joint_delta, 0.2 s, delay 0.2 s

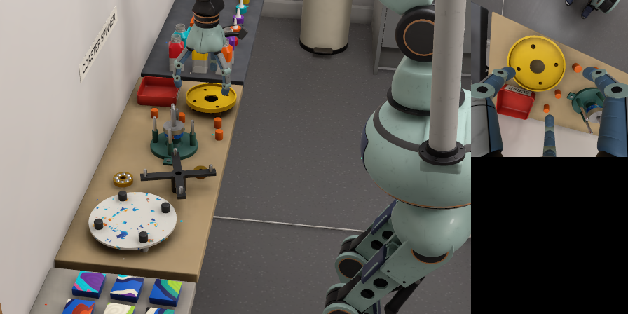R joints 6 32 105 2 35 -98, 480 -47 897, 1 1 -100, -2 100 0, 118, tips 0 -68 147, 58 34 147, -58 33 147. Torso joints 291. Base. Camera -41 1542 1840, 22 -79 -57, -96 -28 2

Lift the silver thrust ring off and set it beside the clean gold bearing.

R430455481488563720469t500511500i483490500m517490500 B500500500
